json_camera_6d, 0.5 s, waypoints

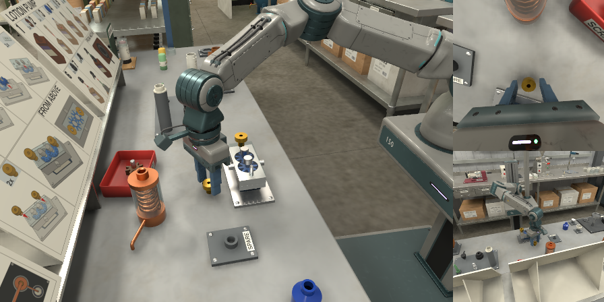R -40 71 717, 4 82 58, -59 -45 67, 46. Base. Camera 1296, -4 -82 -57
{"arm": {"position": [-0.040, 0.071, 0.717], "rotation": [-0.809, 0.367, -0.460, -0.587, -0.448, 0.674], "gripper": 0.046}, "base": [0.000, 0.000, 0.000]}

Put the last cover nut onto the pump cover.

{"arm": {"position": [-0.040, 0.071, 0.718], "rotation": [-0.809, 0.366, -0.460, -0.587, -0.449, 0.674], "gripper": 0.006}, "base": [-0.001, 0.000, 0.000]}
